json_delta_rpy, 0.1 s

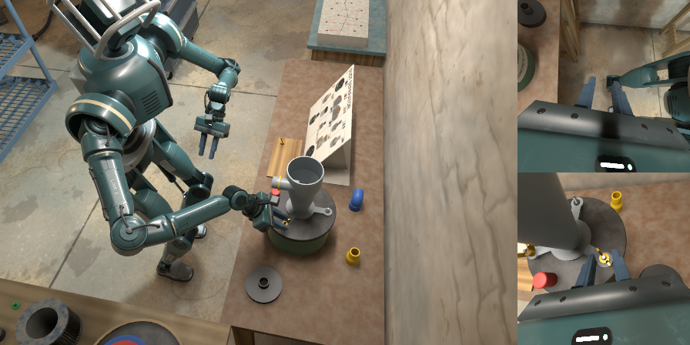R 572 -244 166, 67 17 -72, 25 -97 0, 29. L 274 -55 220, -14 -61 -78, -97 22 -1, 29. Base. Camera 624 -859 1198, -13 61 -78, 98 19 -1

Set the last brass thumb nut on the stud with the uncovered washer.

{"right": {"position": {"x": -2.1, "y": -2.3, "z": 7.2}}, "left": {"position": {"x": 9.8, "y": 13.1, "z": -0.9}, "rotation": {"roll": 0.8, "pitch": 0.0, "yaw": 1.3}}}
